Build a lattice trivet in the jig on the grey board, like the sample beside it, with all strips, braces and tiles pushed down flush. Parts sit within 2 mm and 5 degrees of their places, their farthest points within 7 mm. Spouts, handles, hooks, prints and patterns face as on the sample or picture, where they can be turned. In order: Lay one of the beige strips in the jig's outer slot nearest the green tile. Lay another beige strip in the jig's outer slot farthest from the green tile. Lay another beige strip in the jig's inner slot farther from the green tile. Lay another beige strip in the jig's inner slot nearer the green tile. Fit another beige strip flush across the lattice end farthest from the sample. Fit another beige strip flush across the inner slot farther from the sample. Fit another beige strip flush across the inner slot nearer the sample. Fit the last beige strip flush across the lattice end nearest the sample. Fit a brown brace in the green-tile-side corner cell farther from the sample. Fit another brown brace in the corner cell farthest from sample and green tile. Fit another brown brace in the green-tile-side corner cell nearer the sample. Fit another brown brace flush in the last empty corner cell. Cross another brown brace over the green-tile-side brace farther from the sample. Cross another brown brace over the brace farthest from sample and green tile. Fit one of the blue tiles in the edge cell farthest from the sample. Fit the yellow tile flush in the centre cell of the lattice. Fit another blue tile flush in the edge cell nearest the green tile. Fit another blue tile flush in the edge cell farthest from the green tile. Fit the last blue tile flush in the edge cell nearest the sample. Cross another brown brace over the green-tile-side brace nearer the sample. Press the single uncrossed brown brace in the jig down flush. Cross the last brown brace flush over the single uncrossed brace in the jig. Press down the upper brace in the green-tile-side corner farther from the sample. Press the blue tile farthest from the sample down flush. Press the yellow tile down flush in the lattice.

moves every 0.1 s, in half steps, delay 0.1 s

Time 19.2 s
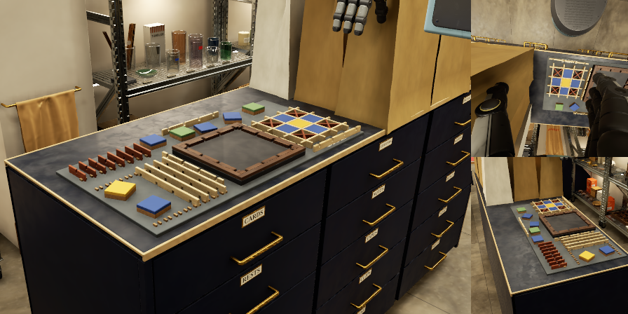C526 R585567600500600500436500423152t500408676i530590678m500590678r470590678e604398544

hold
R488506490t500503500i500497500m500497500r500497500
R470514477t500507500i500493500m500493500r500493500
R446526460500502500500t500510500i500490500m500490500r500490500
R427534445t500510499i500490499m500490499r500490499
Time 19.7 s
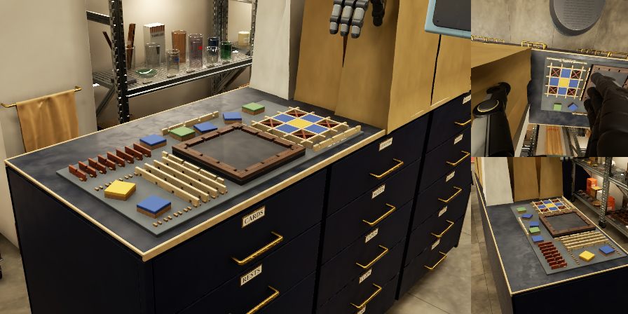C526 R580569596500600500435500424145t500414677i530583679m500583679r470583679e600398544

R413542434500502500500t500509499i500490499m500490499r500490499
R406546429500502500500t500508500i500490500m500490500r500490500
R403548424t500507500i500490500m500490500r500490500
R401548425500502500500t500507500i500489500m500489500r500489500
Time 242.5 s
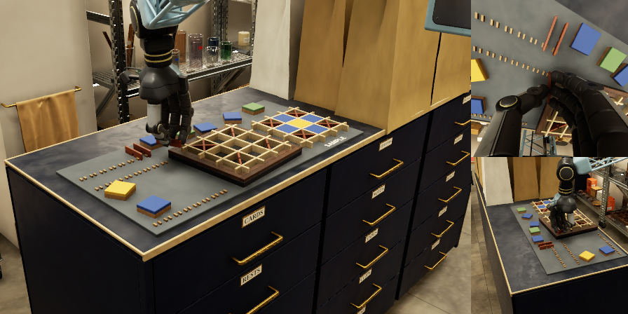C526 R467624538508599508536490593000t500488675i530510678m500510678r470510678e507511438

R627502480495456491500e515490450
R624500479495456491500e516494452
R613502480497458490500e516498456
R597502484498464492500e515504463
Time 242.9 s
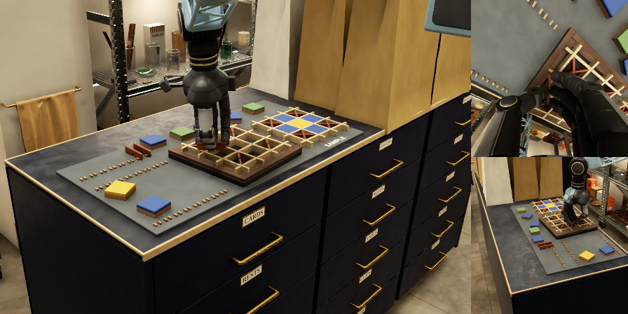C526 R496624533510599508502492600000t500488675i530510678m500510678r470510678e511508424

R571506491499474494500e511508474
R548514493498484496500e508514485
R523512497e504510494
R509504500499498498500
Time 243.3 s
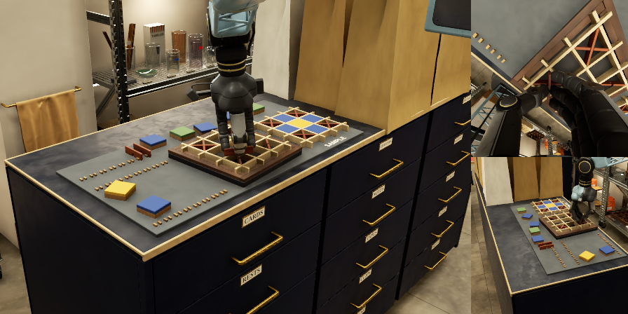C526 R506626531511599508489493599000t500488675i530510678m500510678r470510678e513510420

hold
hold
hold
R498502501496502497500
R499506503494502496500
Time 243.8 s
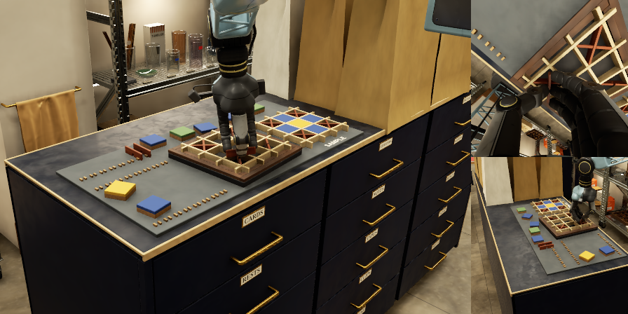C526 R507626531512599508489494599000t500488675i530510678m500510678r470510678e513510421

R499508503496502497500
R501510502
R499506498499500498500
R496502500
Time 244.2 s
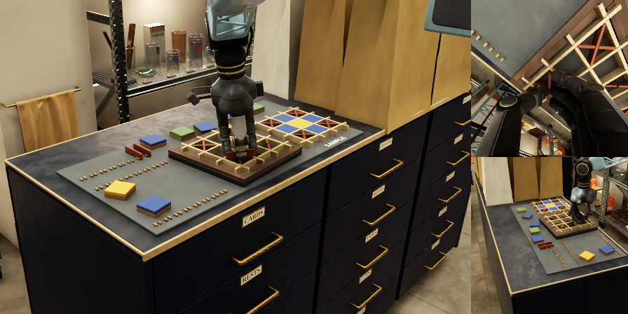C526 R506627531513599506489495599000t500488675i530510678m500510678r470510678e512510423

R494504501500500500500
R496504500500500504500
R501504497498500510500
R504502500498500514500
